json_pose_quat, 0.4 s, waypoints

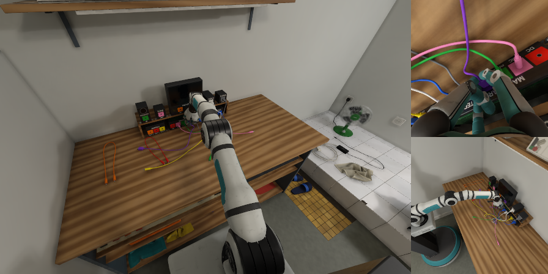R 873 -114 39, 34 6 -94, 94 5 34, 30, tips 0 28 100, 10 -2 147, 16 11 147, -16 14 148, -8 -2 146. Base. Camera 16 152 734, 67 -30 -68, -41 -91 0
{"arm": {"position": [0.873, -0.114, 0.039], "rotation": [0.106, 0.675, 0.717, 0.139], "gripper": 0.030, "thumb": [0.000, 0.028, 0.100], "index": [0.010, -0.002, 0.147], "middle": [0.016, 0.011, 0.147], "ring": [-0.016, 0.014, 0.148], "little": [-0.008, -0.002, 0.146]}, "base": [0.000, 0.000, 0.000]}

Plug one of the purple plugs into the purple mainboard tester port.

{"arm": {"position": [0.882, -0.112, 0.042], "rotation": [0.111, 0.673, 0.717, 0.144], "gripper": 0.012, "thumb": [0.000, 0.028, 0.099], "index": [0.008, -0.004, 0.145], "middle": [0.004, 0.008, 0.142], "ring": [-0.008, 0.014, 0.146], "little": [0.002, 0.000, 0.142]}}
